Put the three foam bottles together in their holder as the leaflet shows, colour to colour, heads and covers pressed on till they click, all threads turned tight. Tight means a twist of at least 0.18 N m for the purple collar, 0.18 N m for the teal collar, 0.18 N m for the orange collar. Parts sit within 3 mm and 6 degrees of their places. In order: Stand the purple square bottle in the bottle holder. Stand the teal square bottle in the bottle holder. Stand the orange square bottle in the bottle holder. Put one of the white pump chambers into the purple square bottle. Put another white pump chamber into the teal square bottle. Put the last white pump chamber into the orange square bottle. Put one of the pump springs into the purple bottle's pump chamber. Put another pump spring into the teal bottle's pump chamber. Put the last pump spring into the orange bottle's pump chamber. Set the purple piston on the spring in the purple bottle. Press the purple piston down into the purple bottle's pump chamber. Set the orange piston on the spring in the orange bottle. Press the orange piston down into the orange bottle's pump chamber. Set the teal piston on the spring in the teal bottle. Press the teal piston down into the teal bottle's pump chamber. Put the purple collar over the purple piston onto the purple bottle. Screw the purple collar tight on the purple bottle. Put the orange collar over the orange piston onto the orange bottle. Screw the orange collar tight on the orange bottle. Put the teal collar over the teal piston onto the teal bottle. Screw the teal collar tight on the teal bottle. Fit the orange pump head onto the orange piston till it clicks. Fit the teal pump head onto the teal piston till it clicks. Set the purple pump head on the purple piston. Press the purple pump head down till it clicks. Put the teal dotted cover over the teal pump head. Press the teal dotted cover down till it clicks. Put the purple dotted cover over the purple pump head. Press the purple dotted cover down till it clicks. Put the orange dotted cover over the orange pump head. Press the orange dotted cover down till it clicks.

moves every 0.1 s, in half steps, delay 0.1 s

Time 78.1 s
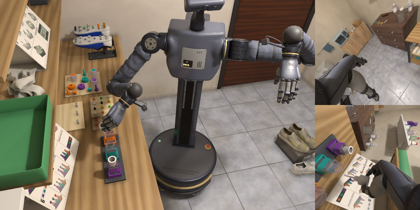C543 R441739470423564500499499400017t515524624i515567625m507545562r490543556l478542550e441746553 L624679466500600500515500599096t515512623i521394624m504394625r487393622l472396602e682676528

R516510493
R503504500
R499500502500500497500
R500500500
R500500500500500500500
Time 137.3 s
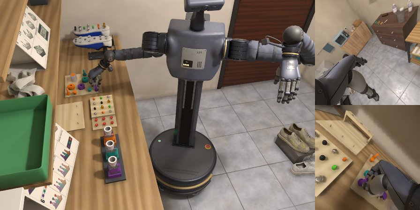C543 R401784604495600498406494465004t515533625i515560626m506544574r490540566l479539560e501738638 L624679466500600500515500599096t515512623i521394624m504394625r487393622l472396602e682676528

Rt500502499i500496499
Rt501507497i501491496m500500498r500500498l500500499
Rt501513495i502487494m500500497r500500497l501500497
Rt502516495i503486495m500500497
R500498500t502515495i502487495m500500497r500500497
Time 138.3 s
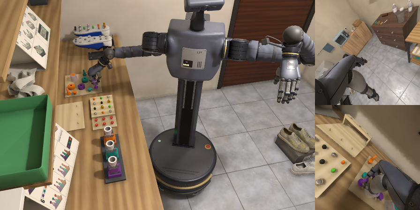C543 R400777603494600497406494465000t515535624i516557625m506544568r490540561l479539554e500736639 L624679466500600500515500599096t515512623i521394624m504394625r487393622l472396602e682677528

R481444422484502500500m500500497r500501497l500501498
R481458409483502502500
R487470403483502502500
R490480399485500503500m500501498r500501499l500501499e458526473
R496486395486498504500e459524471
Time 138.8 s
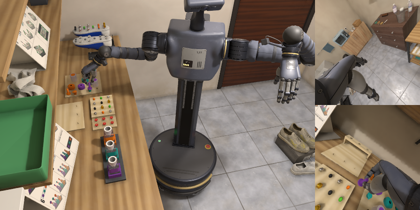C543 R396764584493599485406489468000t515535624i516557625m506544565r490541557l478540552e489743633 L624679466500600500515500599096t515512623i521394624m504394625r487393622l472396602e682676528

R501492395489496504500
R506496396493494505500m500500499r500502499
R511500395495492506500
R515500393496490505500
R518502396499490504500
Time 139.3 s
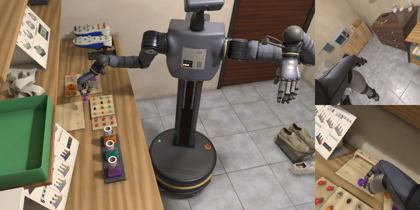C543 R396761552490596474408481466000t515536624i516557625m506545563r490543556l478541551e478751622 L624678466500600500515500599096t515512623i521394624m504394625r487393622l472396602e682677528

R523502397501490506500
R527504398502490507500
R530504398503490505500
R532502399505490504500
R533502400505490504500e480520421
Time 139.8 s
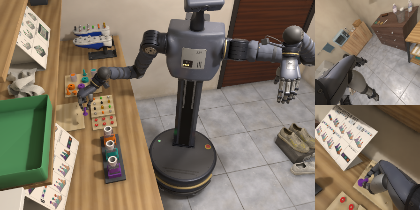C543 R403762523488596474413477457000t515536624i516557625m506545563r490543556l478541551e469758606 L624678466500600500515500599096t515512623i521394624m504394625r487393622l472396602e682677528

R536500400505490504500e486520416
R542498399505490504500
R543494401506492502500
R543492404507494501500
R546488406508498499500
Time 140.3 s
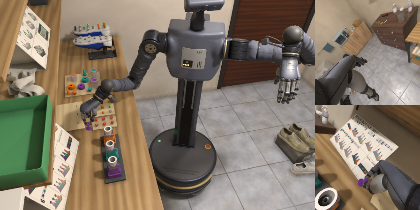C543 R413762495486597479418477448000t515536624i516557625m506545563r490543556l478541551e463762583 L624679466500600500515500599096t515512623i521394624m504394625r487393622l472396602e682676528

R549484406508500499500
R551482407508500496500
R554480410509502495500
R555476411509504495500
R555476411509506495500
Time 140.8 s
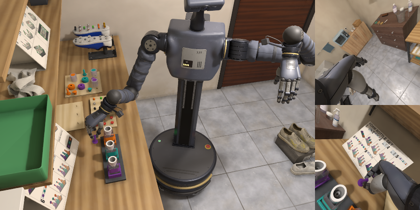C543 R425758472488598486417482446000t515536624i516557625m506545563r490543556l478541551e463760554 L624679466500600500515500599096t515512623i521394624m504394625r487393622l472396602e682676528

R554478415511508493500
R552480424509508492500
R540490442505506494500e520470438
R526502462504504495500e501478467
R511504483
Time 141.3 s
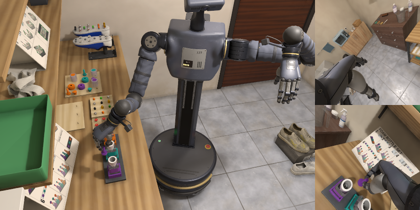C543 R440752448494600496413493451000t515536624i516557625m506545563r490543556l478541551e469751529 L625679466500600500515500599096t515512623i521394624m504394625r487393622l472396602e682676528

hold
hold
hold
R514502496
R526504493501500498500
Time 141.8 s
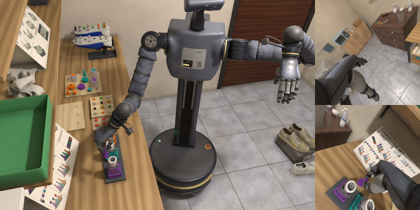C543 R442753446495600497413494452000t515536624i516557625m506545563r490543556l478541551e469750527 L624679466500600500515500599096t515512623i521394624m504394625r487393622l472396602e682676528

R533506491
R532506490
R522508492
R511510496
R503514500
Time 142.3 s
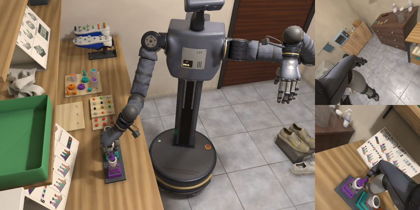C543 R449755444495600498413495452000t515536624i516557625m506545563r490543556l478541551e473750526 L624679466500600500515500599096t515512623i521394624m504394625r487393622l472396602e682676528

R499514502
R499510502
hold
hold
hold
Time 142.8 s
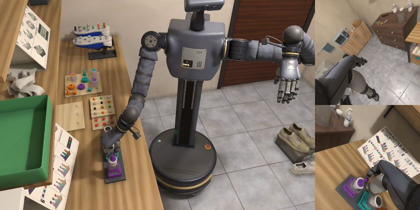C543 R450757444495600498413495452000t515536624i516558625m506545563r490543556l478541551e474751526 L624678466500600500515500599096t515512623i521394624m504394625r487393622l472396602e682676528

hold
R500510500
R500516500
R502520501t503512496
R502518501
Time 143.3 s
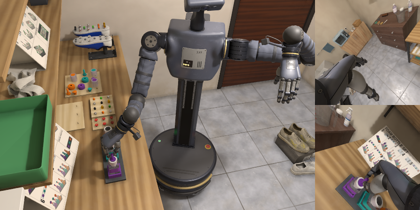C543 R450758444495600497412495452000t515537624i516558625m506545563r490543556l478541551e474751527 L624679466500600500515500599096t515512623i521394624m504394625r487393622l472396602e682676528

hold
R500516500
hold
hold
R499504502501500498500
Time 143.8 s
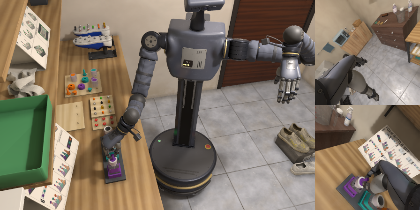C543 R450760444495600498413495452000t516536624i516558625m506545563r490543556l478541551e474752528 L624679466500600500515500599096t515512623i521394624m504394625r487393622l472396602e682677528

R500502503
Rt501510497i502489496
Rt500503499i500496499
Rt500499500i500501500
Rt500498500i500502500
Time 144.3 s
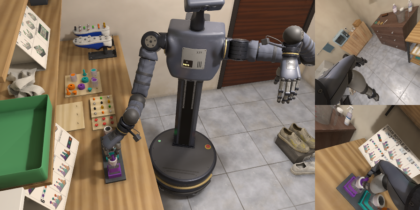C543 R450760444496600498413495452001t516536624i516558626m506545563r490543556l478541551e474752528 L624679466500600500515500599096t515512623i521394624m504394625r487393622l472396602e682676528

Rt500497500i499503500
Rt500496500i499504500
Rt500494500i500507500m500499505r500498504l500499501
Ri500505500m500499504r500499503l501498505
Rt500496501m500499508r500498507l500499504
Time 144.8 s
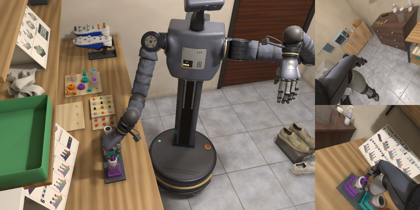C543 R450761444496600498413496452010t516530624i515565626m506544565r490542558l478541552e474752528 L624679466500600500515500599096t515512623i521394624m504394625r487393622l472396602e682676528

Rm500500504r500499504l500499503
Rt499499500m500501504r500500504l500500502
Rm500500502r500500502
R500496500m500500502r500500502l501500502
R500482500m500500502r500500502
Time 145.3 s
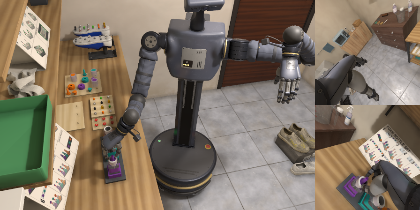C543 R450760444496600498413496452013t515527624i515566626m507544571r490541563l478540556e474752528 L624679466500600500515500599096t515512623i521394624m504394625r487393622l472396602e682676528

R500468500m500500502r500500502l500500502
R503466503r500499501l500500502
R508474506m500500501r500499501
R517486511499500502500
R523496513
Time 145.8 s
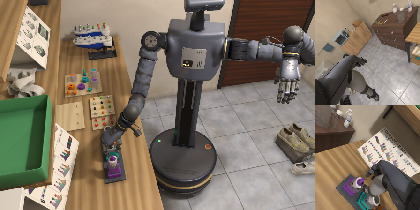C543 R451753445496600498412495452013t515527624i515566626m507544574r490540566l478539559e474750525 L624679466500600500515500599096t515512623i521394624m504394625r487393622l472396602e682676528

R518510510
R509518505
R503522503
R503526503
R503532503i499501500
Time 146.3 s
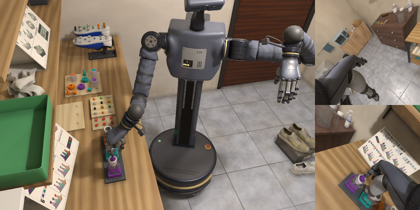C543 R455755446495600496413494452013t515527624i516566625m507544574r490540566l478539559e476752528 L625678466500600500515500599096t515512623i521394624m504394625r487393622l472396602e682676528

R502534504
hold
R499526502i499504501
hold
Ri499505501
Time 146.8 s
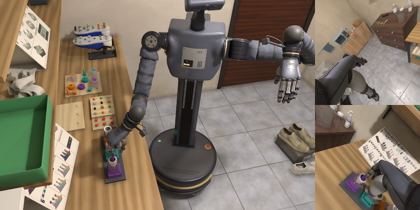C543 R455757447494600495413492452012t515527624i515564624m507544574r490540566l478539559e476754529 L625679466500600500515500599096t515512623i521394624m504394625r487393622l472396602e682676528

Ri499505502
Ri499506502
hold
Ri499507502
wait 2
Ri499507502
Ri499507502
hold
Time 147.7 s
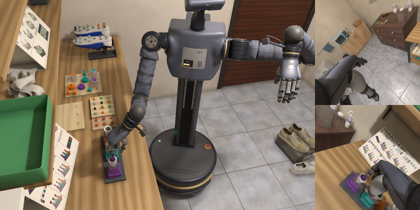C543 R456757447494600495413492452013t515527624i515566625m507544574r490540566l478539559e477754529 L625678466500600500515500599096t515512623i521394624m504394625r487393622l472396602e682676528

Ri499508501
hold
hold
R491512498e490498500
R488496498
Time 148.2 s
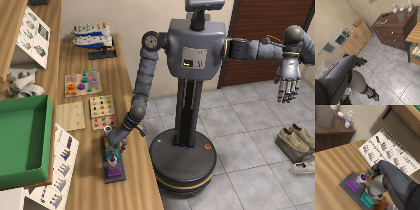C543 R456757447494600495413492452013t515527624i515567625m507544574r490540566l478539559e477754529 L625678466500600500515500599096t515512623i521394624m504394625r487393622l472396602e682676528

R484480500501498498500
R480470509497496500500
R462476533492490504500i500496499
R441494555488484505500i501494499
R431508570488480505500
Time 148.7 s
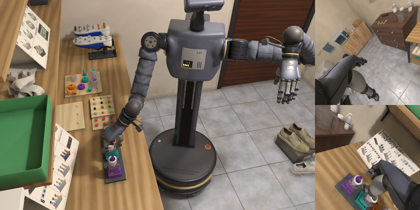C543 R452752448494600494414492450016t515527624i514573626m507544574r490540566l478539559e472753531 L624679465500600500515500599096t515512623i521394624m504394625r487393622l472396602e682677528

R428514578490480502500
R430516582493482502500
R436516584497482503500i500499500
R441516587500482503500
R443514588502484501500
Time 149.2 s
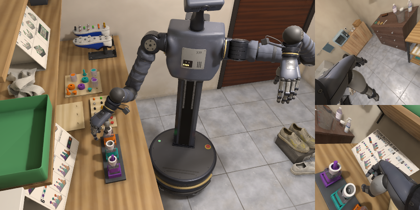C543 R431755471492598484426484435014t515527624i515568626m507544574r490540566l478539559e460760559 L624678466500600500515500599096t515512623i521394624m504394625r487393622l472396602e682677528

R443514591504484501500
R443514591506484499500
R446514590506486499500
R449514590507488501500
R449512590506488502500
